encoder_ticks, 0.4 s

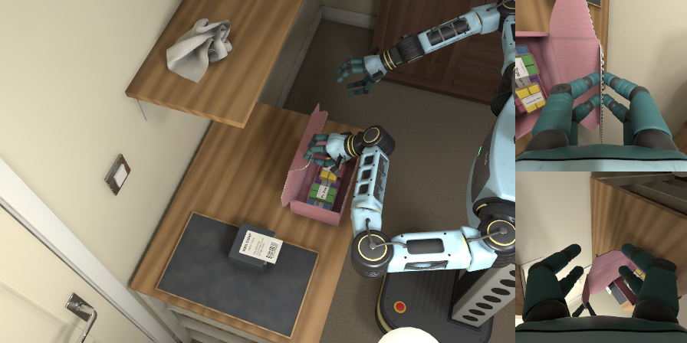R joints 86 86 -99 124 56 -26 -138, 534 -269 236, 76 35 -55, -56 -7 -83, 54, tips 19 -35 131, 19 35 131, -19 35 131, -19 -35 131. L joints 85 29 -88 114 -146 87 85, 554 42 275, 79 0 -61, 61 -1 79, 0, tips 18 7 131, 19 -7 131, -19 -6 130, -19 7 131. Torso joints 755. Base. Camera 348 803 1517, 23 -45 -86, -94 -34 -7
3028,3029,921,3456,2686,1756,472,54,19,-35,131,19,35,131,-19,35,131,-19,-35,131,3015,2378,1049,3342,382,3033,3014,0,18,7,131,19,-7,131,-19,-6,130,-19,7,131,755,0,0,2048

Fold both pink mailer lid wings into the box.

3032,3031,923,3458,2694,1752,466,54,19,-35,131,19,35,131,-19,35,131,-19,-35,131,2996,2371,894,3353,171,2989,3162,0,18,5,130,19,-5,129,-19,-5,129,-19,5,130,752,0,0,2048
